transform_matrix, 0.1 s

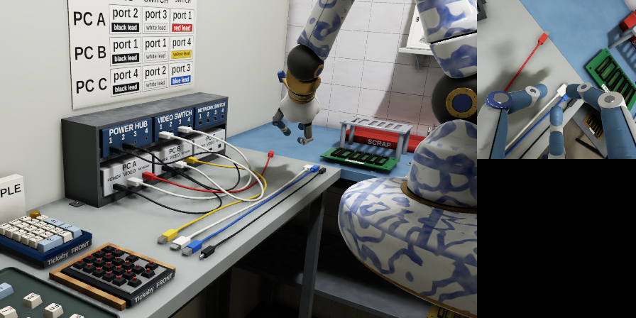R 446 -191 112, 30 -61 -73, -89 -46 2, 28, tips 0 -22 147, 19 11 147, -19 11 146. Base. Camera -35 862 383, 50 -82 -29, -84 -54 6
matrix: 0.347 -0.890 0.296 0.446 -0.644 -0.455 -0.614 -0.191 0.681 0.023 -0.732 0.112; gripper: 0.028; thumb: 0.000 -0.022 0.147; index: 0.019 0.011 0.147; middle: -0.019 0.011 0.146
base: 0.000 0.000 0.000

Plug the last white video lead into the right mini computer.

matrix: 0.478 -0.872 0.103 0.432 -0.624 -0.420 -0.658 -0.211 0.618 0.250 -0.746 0.077; middle: -0.019 0.011 0.147
